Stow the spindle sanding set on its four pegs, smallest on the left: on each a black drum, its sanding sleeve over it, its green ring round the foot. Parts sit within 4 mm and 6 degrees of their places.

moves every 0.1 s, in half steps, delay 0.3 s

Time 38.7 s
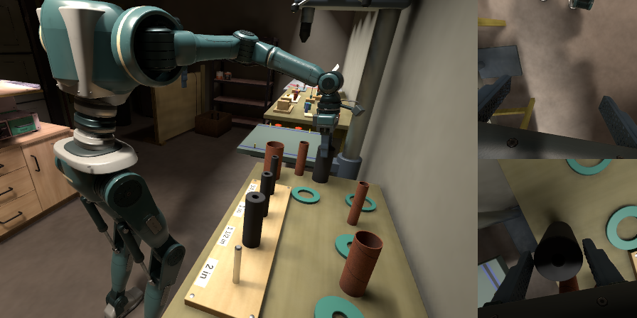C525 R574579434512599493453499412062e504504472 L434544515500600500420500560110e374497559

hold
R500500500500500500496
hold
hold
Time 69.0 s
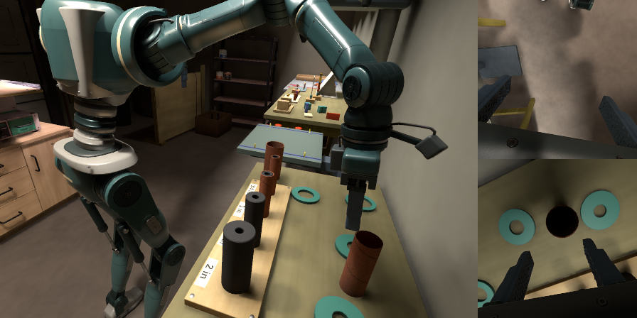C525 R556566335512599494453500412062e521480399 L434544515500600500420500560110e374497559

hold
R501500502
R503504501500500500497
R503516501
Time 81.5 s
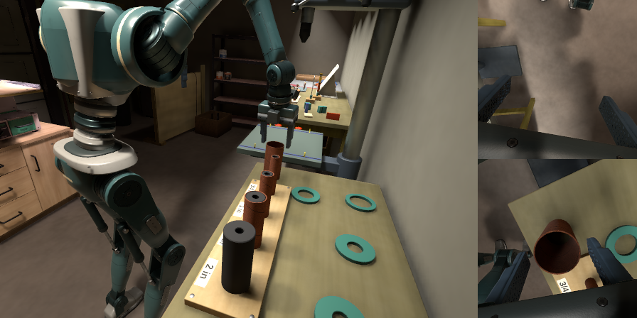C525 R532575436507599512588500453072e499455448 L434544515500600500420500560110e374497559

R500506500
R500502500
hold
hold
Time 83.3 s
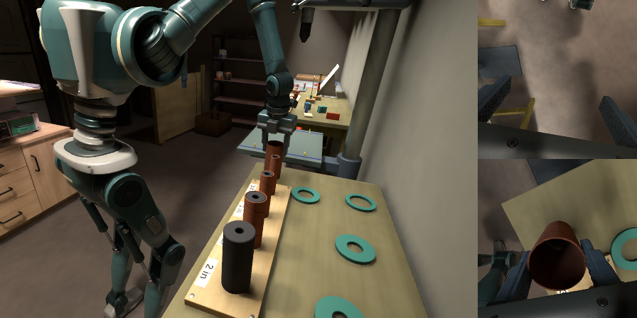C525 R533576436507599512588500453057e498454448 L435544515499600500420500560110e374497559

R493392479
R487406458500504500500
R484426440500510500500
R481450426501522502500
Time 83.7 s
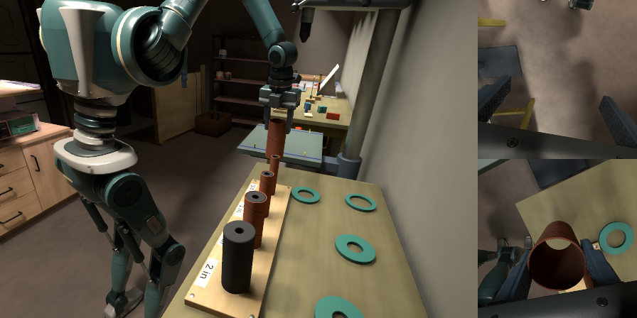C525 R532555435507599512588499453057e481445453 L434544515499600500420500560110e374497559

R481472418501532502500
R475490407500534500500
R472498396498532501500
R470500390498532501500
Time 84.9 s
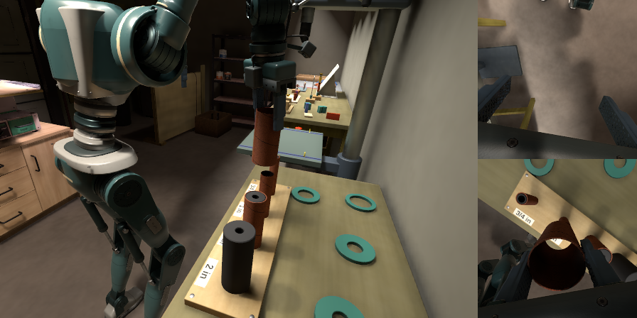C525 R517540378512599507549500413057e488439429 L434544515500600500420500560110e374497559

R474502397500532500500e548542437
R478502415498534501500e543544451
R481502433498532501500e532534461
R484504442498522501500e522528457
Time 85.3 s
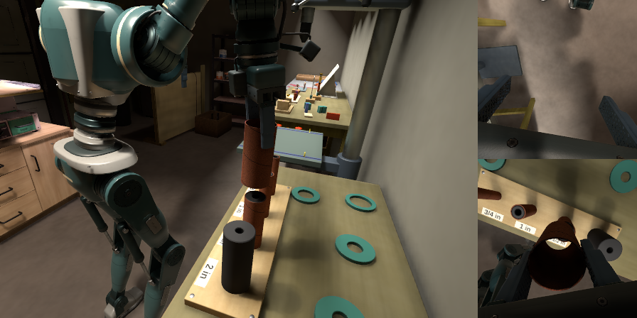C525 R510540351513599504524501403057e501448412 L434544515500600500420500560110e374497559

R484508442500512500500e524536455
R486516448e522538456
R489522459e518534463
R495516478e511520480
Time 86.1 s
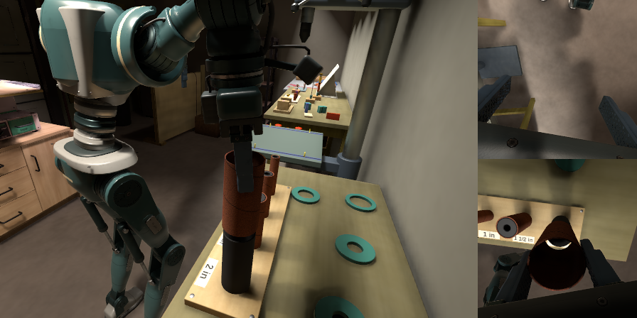C525 R504544329514599501504501400057e510460397 L434544515500600500420500560110e374497559

R499504498498500501500
R499508498
R500510500
R500512500
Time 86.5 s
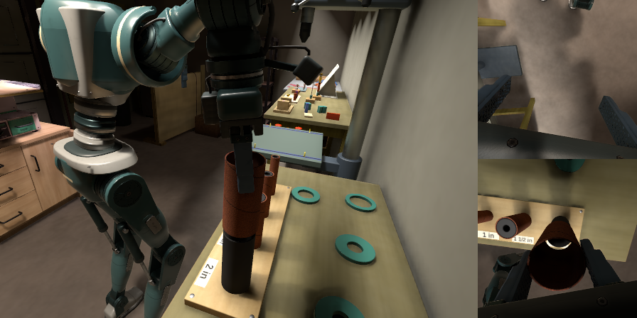C525 R504545329513599500504500400057e510460397 L434544515500600500420500560110e374497559

R500518500
R500522500
R500520500499500498496
R500520500500500500510
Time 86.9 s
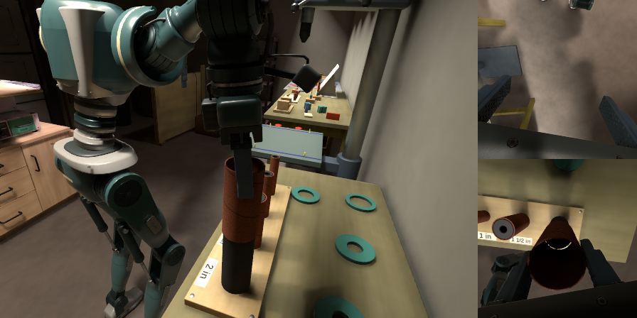C525 R504547329513599500504500400057e510461397 L434544515500600500420500560110e374497559

R502514499500500500507
R502504499
hold
R498490501
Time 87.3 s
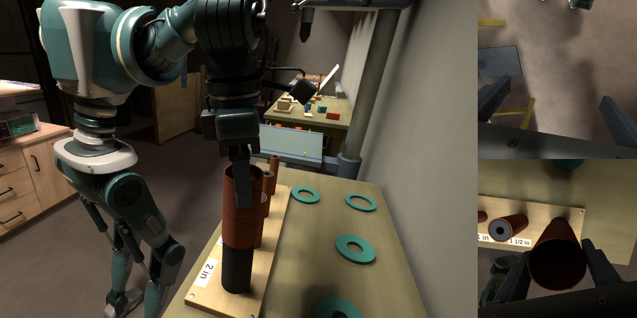C525 R504551329514599500504500400066e510462395 L434544515500600500420500560110e374497559

R506462500
R513432502
R509436503
R503462501500500500497
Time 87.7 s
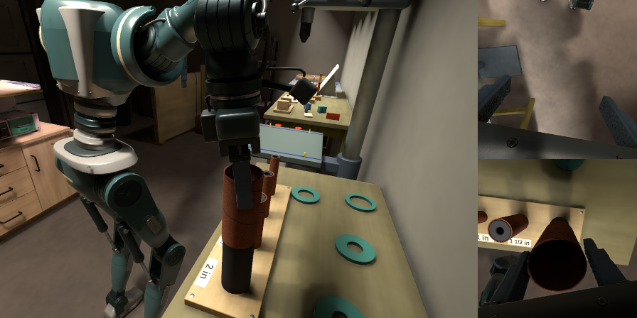C525 R505547329514599500504499400064e510461396 L434544515499600500420500560110e374497559

R499486498
hold
R500502500500500500497
hold
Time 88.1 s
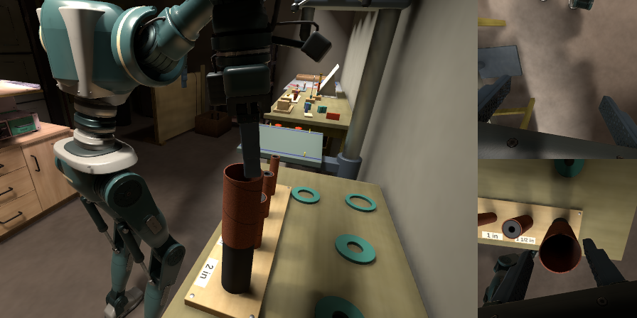C525 R506538329514599500504499400061e509459400 L434544515500600500420500560110e374497559

R501502502500500500497
hold
R502500499500500500497
hold
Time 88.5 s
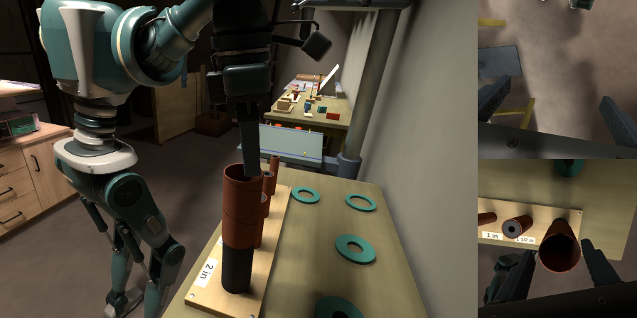C525 R506538329514599500504499400055e509459400 L434544515500600500420500560110e374497559

R500500500500500500497
hold
R500500500500500500497
R500504500
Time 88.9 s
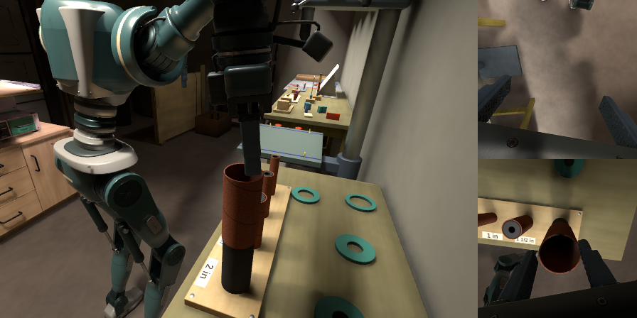C525 R506538329514599500504499400049e509459400 L434544515500600500420500560110e374497559

R499520498
R499540498
R500556500
R501568502e517532480
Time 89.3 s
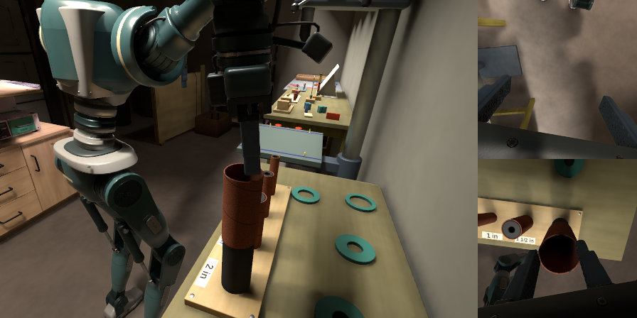C525 R506540329514599500504499400046e509459399 L434544515500600500420500560110e374497559

R500578500e523544480
R502580499e518540476
R502578499
R500576500
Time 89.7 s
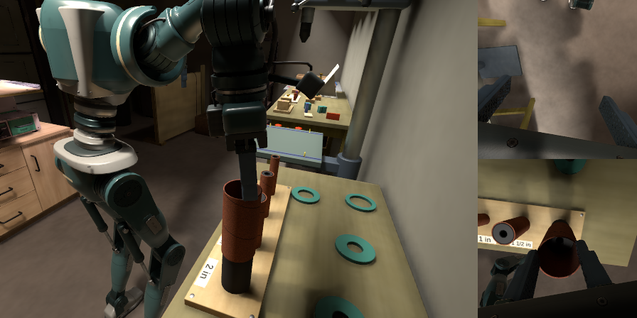C525 R506553329514599500504499400046e512465396 L434544515500600500420500560110e374497559

R502568499
R502554499e507528481
R502532499e508522491
hold
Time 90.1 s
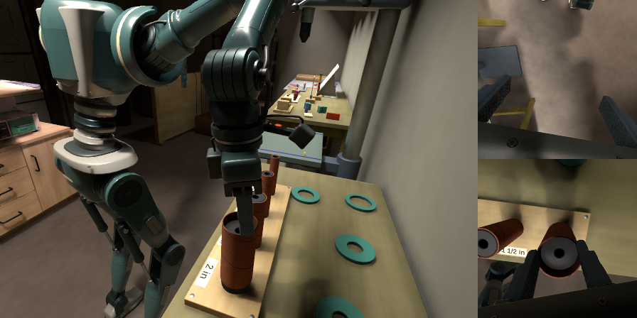C525 R506567329513599500504499400046e514470390 L434544515500600500420500560110e374497559

R502524499
hold
hold
R502498499
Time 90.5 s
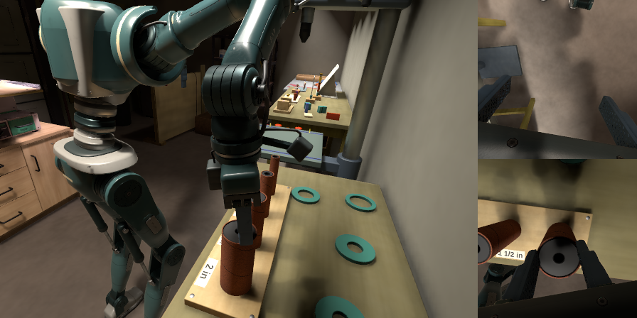C525 R506568329514599500504500400046e515472390 L434544515500600500420500560110e374497559

R504478499500502500505
R519476494496512495500
R532488490495522491510
R541508485495528489500
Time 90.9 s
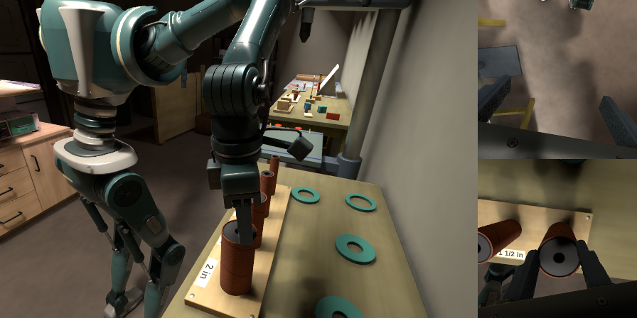C525 R506567329513599501503500400047e515472391 L435544515499600500420500560110e374497559

R547520481494532487507
R548524481492532488500
R548522481492532488507
R547522481493534485500
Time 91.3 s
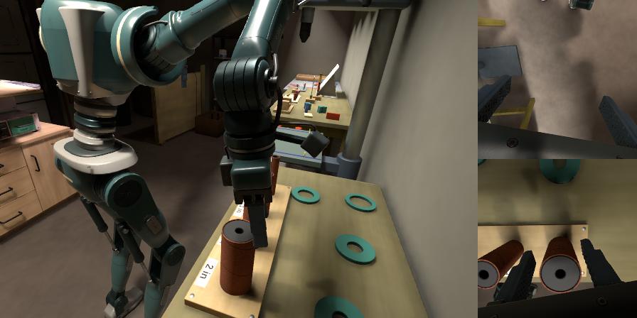C525 R514567326520598493483497401064e515471392 L434544515500600500420500560110e374497559

R547524481493534485507
R547522483494532487500
R545520484492532488506
R541520483492532488500
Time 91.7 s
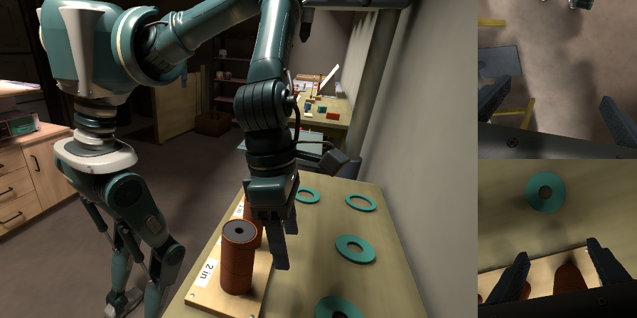C525 R525572322527595482459495409078e516473391 L434544515500600500420500560110e374497559

R537520484494532487507
R533516486494532487500
R529514487494534487507
R527512487492534488500
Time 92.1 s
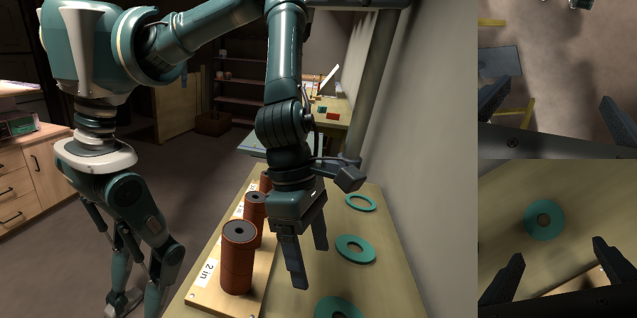C525 R533576319529592472440495420088e516475390 L434544515500600500420500560110e374497559

R526512488492530488503
R526514488495524489500
R529516487496518493500
R536522487
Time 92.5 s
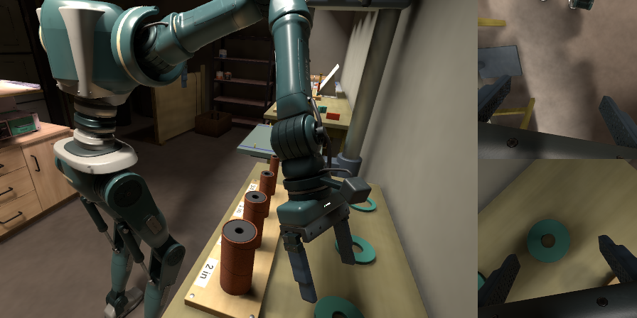C525 R539579316529587460422497438101e517477390 L434544515500600500420500559110e374497559

R536526489499502498500e504528486
R521518493e505520494
Re502508499
R502498499
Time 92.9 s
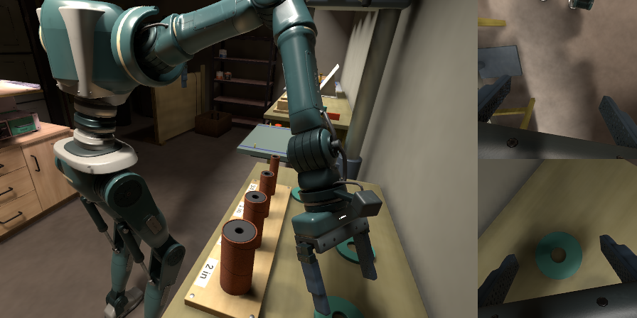C525 R547584313528585455415500447101e518482387 L434544515500600500420500560110e374497559

hold
hold
R499518503500500500497
R499538503
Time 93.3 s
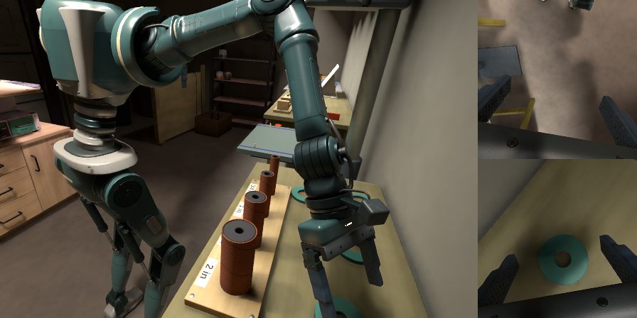C525 R548585313528585455415500447101e518483387 L434544515500600500420500559110e374497559

R498556501500500500496
R500562500500500500494
R500552500
R500536500
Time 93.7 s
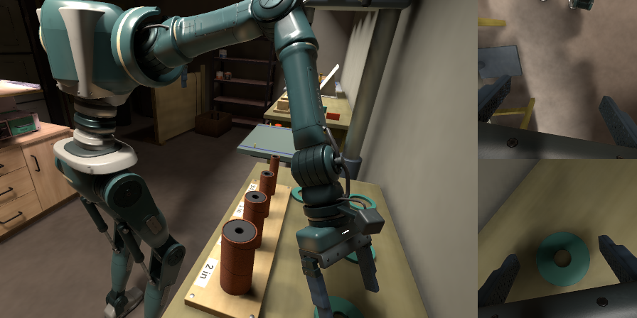C525 R547592313528585455415500447094e518488384 L434544515500600500420500560110e374497559

R500520500
hold
R500504500
hold
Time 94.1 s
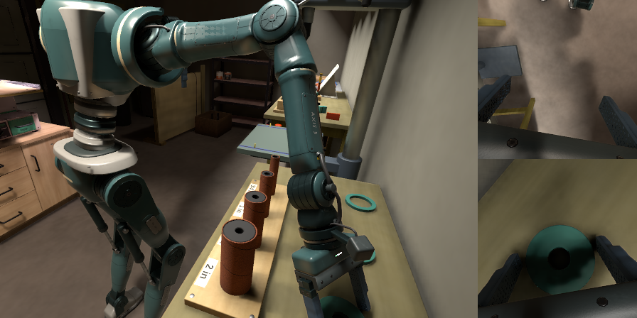C525 R547601313528585455415500447092e519494382 L434544515500600500420500560110e374497559

R500504500502500499485
hold
hold
hold
hold
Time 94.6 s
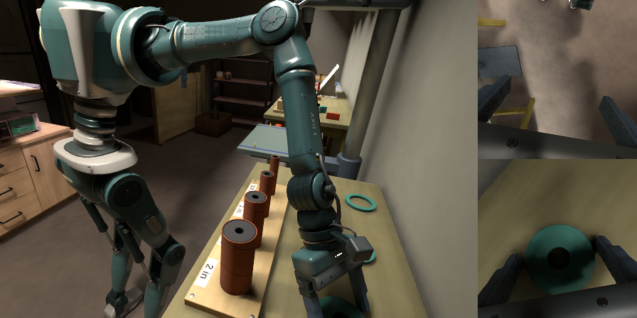C525 R547601313528585455415499447085e519494382 L434544515500600500420500560110e374497559

R503504501500500500494
R503492501
R503470501
R501440504
R497414511e494430529
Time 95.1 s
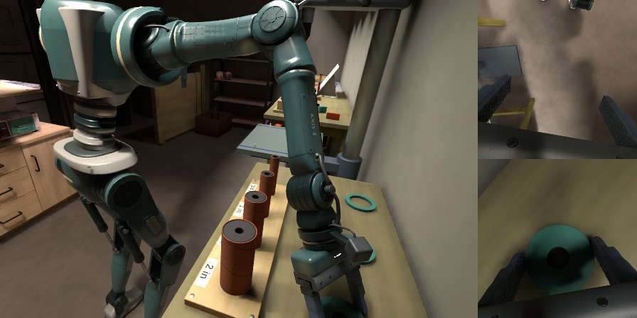C525 R547601313528585455415499447082e519494382 L434544515500600500420500560110e374497559

R493404525e491420538
R490408541e489418552
R488428548500508500500e490432555
R489454545502520499500e495456550
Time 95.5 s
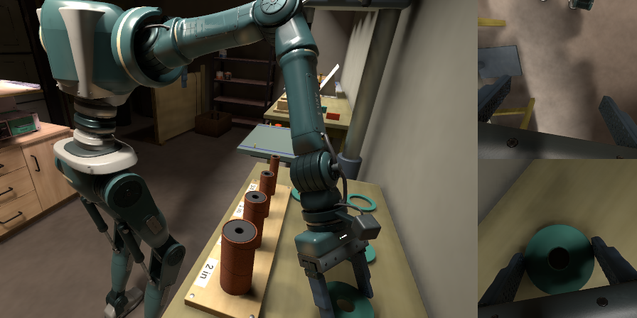C525 R547589314528585455415500447082e518485386 L434544515499600500420500560110e374497559

R490472541502528499500e506480561
R490480541500532500500e522508585
R488482548501536502500e531532612
R484484562501538502500e525546628
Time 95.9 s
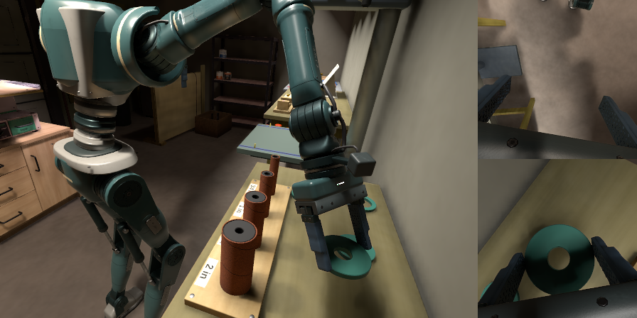C525 R545573324525585453412500453082e516470397 L434544515500600500420500559110e374497559

R481486573500538500500e514554632
R480488577502538499500e502556627
R479488580502538499500e491558618
R479486580500538500500e480552605
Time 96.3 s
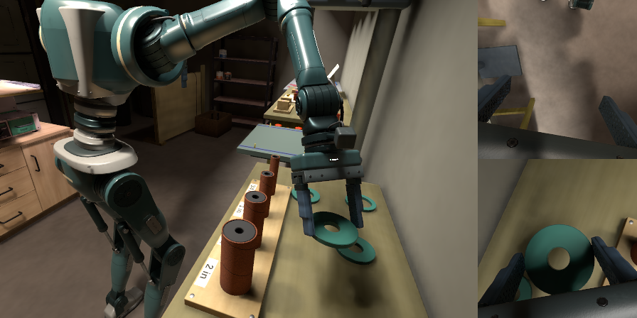C525 R542568336511585448402500479082e522478427 L434544515499600500420500560110e374497559

R481484581500538500500
R481484579502538499500
R481484579502538499500
R481484581500538500500
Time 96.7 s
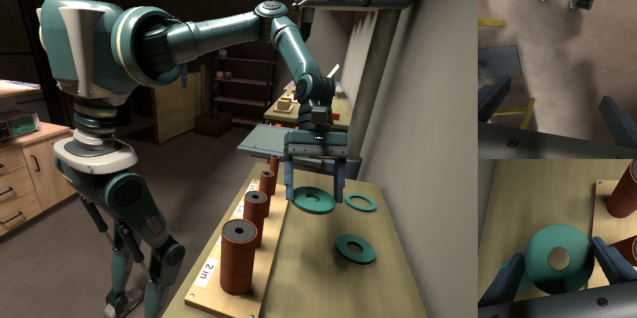C525 R538566351498584447400500503082e519487446 L434544515499600500420500560110e374497559

R483484581500538500500
R484484583502538499500
R484486576502538499500
R487488565499538498500
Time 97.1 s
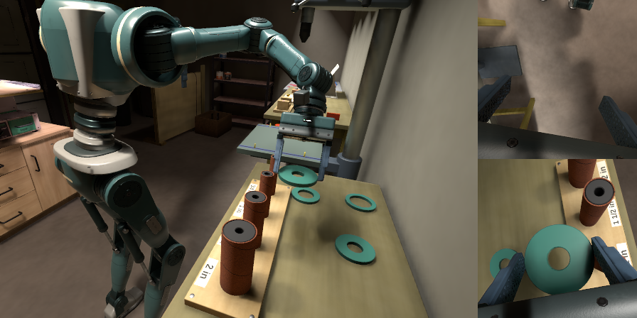C525 R533562371481584450406500534082e510496465 L434544515499600500420500560110e374497559

R489492554499536498500
R491494545502536499500
R490500547502532499500e494498506
R489506558502522499500e477498522
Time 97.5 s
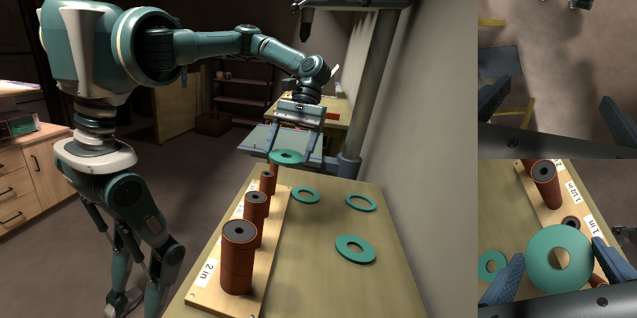C525 R529559386469584456419500559082e504499471 L434544515499600500420500560110e374497559

R489516560500510500500e469502528
R493528544e479514519
R497528524
R499516509
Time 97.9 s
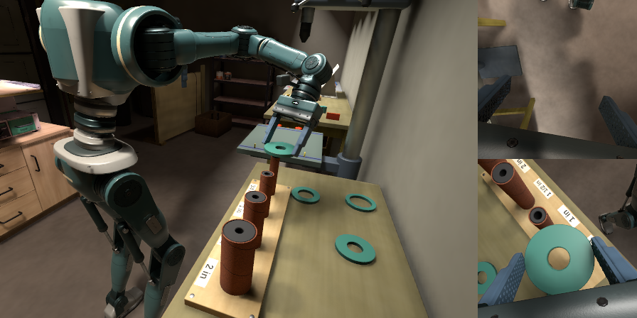C525 R527560397461585464432500574082e500499475 L434544515500600500420500560110e374497559

hold
hold
hold
R501502497
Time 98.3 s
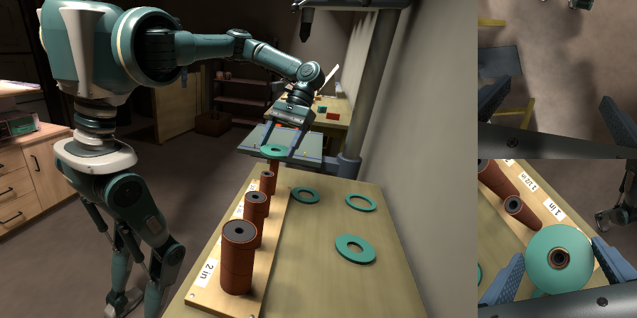C525 R526564402461585464433500574082e499501477 L435544515499600500420500560110e374497559

R503506497501500502500
R503510497
R501510497
R500512500
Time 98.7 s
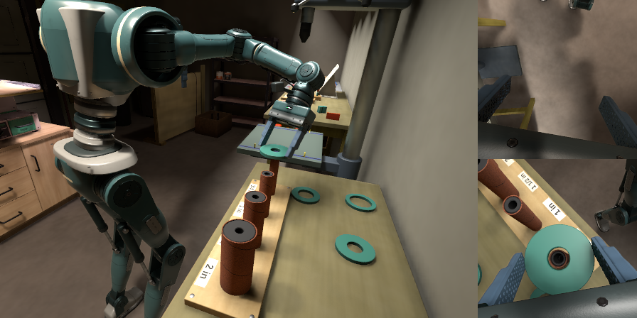C525 R526565402461585464433500574082e499501477 L434544515500600500420500560110e374497559

R500516500
R500526500
R500538500
R500554500
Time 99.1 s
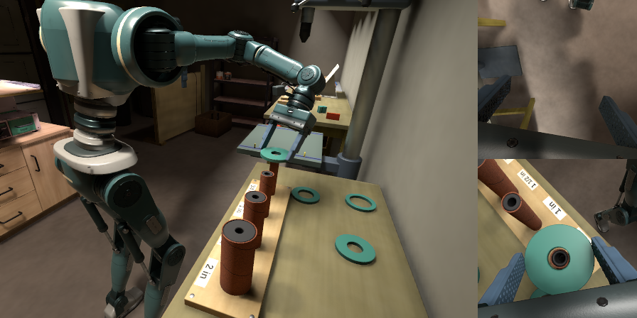C525 R526567402460584464433499574082e500503476 L434544515500600500420500560110e374497559

R500570500
R500582500
R501588502
R501574502
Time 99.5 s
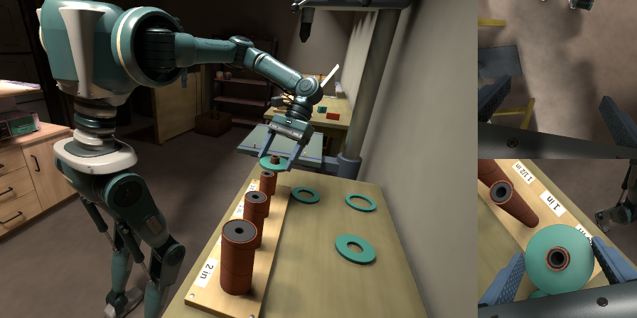C525 R526575402460584464433499574082e500508476 L434544515500600500420500560110e374497559

R500548500
R500528500
R500514500
R500506500
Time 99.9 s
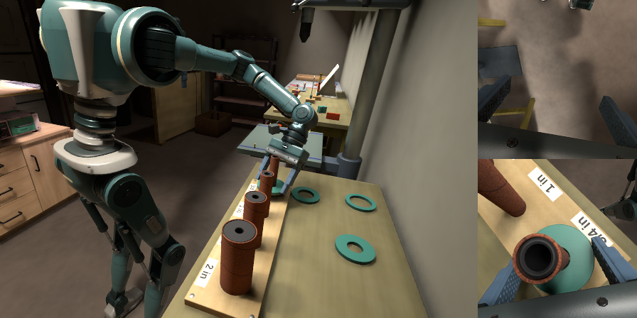C525 R526594402460584464433499574082e501519473 L434544515500600500420500560110e374497559

hold
hold
R500500500
hold
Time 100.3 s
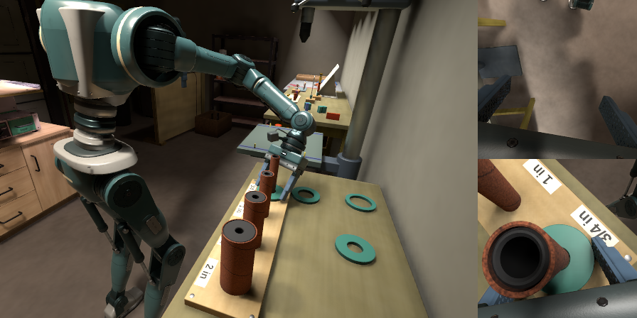C525 R526596402460584464433500574082e502520473 L434544515500600500420500560110e374497559

hold
hold
R500500500500500500510
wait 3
R503492501
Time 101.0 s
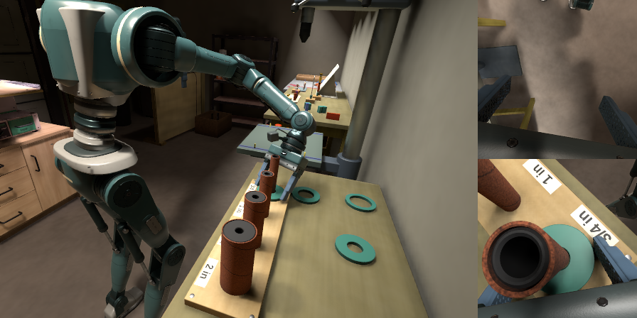C525 R526596402460584464433500574092e501520473 L434544515500600500420500560110e374497559

R506470505
R508442506
R506414505
R503396501
R503392497
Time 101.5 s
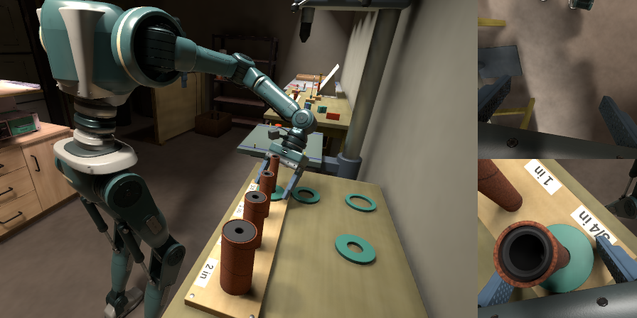C525 R527592402460584464433500574092e501517474 L434544515499600500420500560110e374497559

R512400484500498500500e507444496 Le500502500
R531420463501494502500e525458478
R547450443499486503503e539480463
R559492427498476501500e545502455
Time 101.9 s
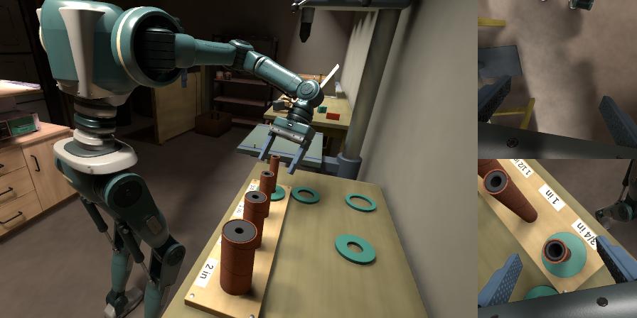C525 R528570402461585464432500574092e501505475 L434544515499600500420500560110e374497559

R564522422498472501504e545518450
R566540421498472501500e547530443
R568550422498474501500e544532438
R568552422498476501500
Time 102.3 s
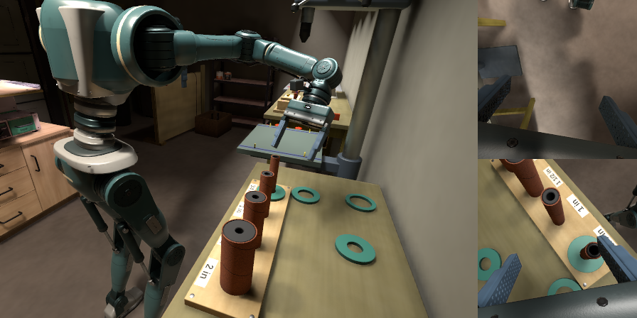C525 R539563389465584459424499564097e510504466 L434544515500600500420500560110e374497559

R566550423497474499504
R565550425499470498500
R561546433500470500500
R550540445497476499500
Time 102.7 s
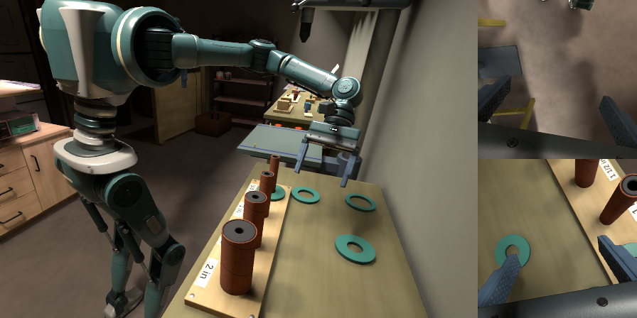C525 R553572372472583452413499549100e519511451 L434544515500600500420500560110e374498559

R539536457499486498500
R531534465499494498500
R525526471
R512514486
